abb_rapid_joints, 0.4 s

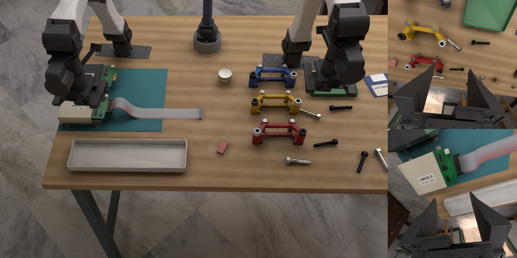R joints 0 22 76 80 89 1, 397 -297 127, 4 2 -100, 2 100 2, 75. L joints -11 9 85 88 88 -9, 314 352 166, -2 -4 -100, -5 100 -3, 75. Camera 1144 126 1007, -60 -10 -80, -12 99 -3
T_ROB_R: MoveAbsJ [-0.2,22.4,75.8,79.6,88.8,0.7], vmax, fine, tool0;
T_ROB_R: g_MoveTo 75.0;
T_ROB_L: MoveAbsJ [-11.3,9.1,84.9,87.8,88.3,-8.7], vmax, fine, tool0;
T_ROB_L: g_MoveTo 75.0;

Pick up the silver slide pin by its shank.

T_ROB_L: MoveAbsJ [-11.3,9.2,84.2,87.8,88.5,-6.9], vmax, fine, tool0;
T_ROB_L: g_MoveTo 36.0;
